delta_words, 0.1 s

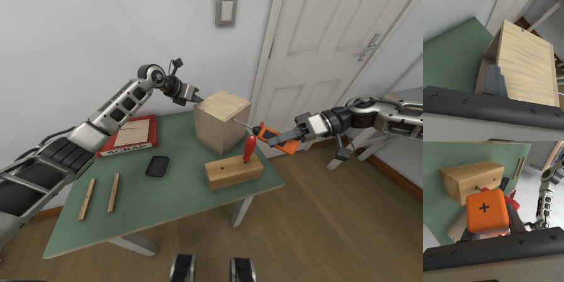R 182 305 290, -84 54 3, -47 -71 -52, 42. L -43 296 510, 61 64 46, 72 -22 -66, 0. Base. Head 3 46. Camera 476, 0 72 70, 100 0 0

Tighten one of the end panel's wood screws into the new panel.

R left 6 up 3 away 3 cw 1 tipleft 2 close 10 L right 9 down 1 near 7 tipnear 1 cw 1 tipright 1
